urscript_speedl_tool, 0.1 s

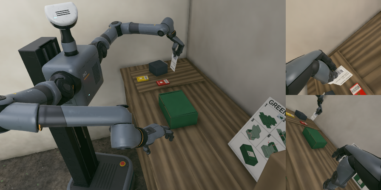R 17 600 525, 20 96 17, 73 -27 63, 78, tips 17 -1 123, 28 94 125, 6 94 125, -17 94 121. L 196 564 1273, -20 98 -4, -96 -20 -20, 0, tips 17 -40 123, 24 -53 124, 6 -51 125, -13 -47 121. Base. Camera 1613, -4 57 82, 100 6 0

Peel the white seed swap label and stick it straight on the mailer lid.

speedl(in_tool([0.000, 0.000, 0.000, 0.00, 0.00, 0.00]), a=5) # right
rq_move(48) # right
set_thumb([0.000, 0.000, 0.000]) # right
set_index([0.000, 0.000, 0.000]) # right
set_middle([0.000, 0.000, 0.000]) # right
set_ring([0.000, 0.000, 0.000]) # right
speedl(in_tool([0.000, 0.000, 0.000, 0.00, 0.00, 0.00]), a=5) # left
rq_move(255) # left
set_thumb([0.000, 0.000, 0.000]) # left
set_index([0.000, 0.000, 0.000]) # left
set_middle([0.000, 0.000, 0.000]) # left
set_ring([0.000, 0.000, 0.000]) # left
set_base([-0.059, 0.001, -0.46])
